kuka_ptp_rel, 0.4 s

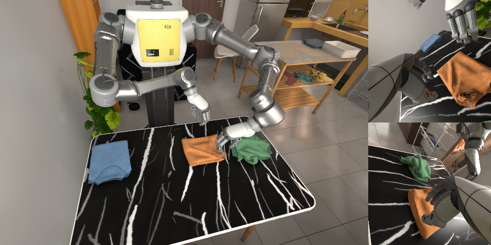R joints 69 20 -86 120 32 -79 78, 461 145 877, -4 -4 -100, 77 63 -5, 34, tips 14 26 134, 25 76 135, 6 76 136, -11 77 132. L joints 61 54 -62 83 119 -64 -68, 660 207 877, -1 -11 -99, 10 99 -11, 34, tips 14 -26 134, 25 -76 135, 7 -76 135, -11 -77 131. Torso joints 718. Base. Camera 1094 -113 1461, -71 20 -67, 23 97 4

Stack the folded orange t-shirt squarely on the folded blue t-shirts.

R: PTP_REL {A1 -3.31, A2 -1.91, A3 0.41, A4 1.04, A5 -4.42, A6 -11.75, A7 12.54}
R: GRIP(34.3)
L: PTP_REL {A1 1.08, A2 -1.82, A3 -1.44, A4 0.91, A5 -2.60, A6 0.95, A7 3.19}
L: GRIP(34.0)
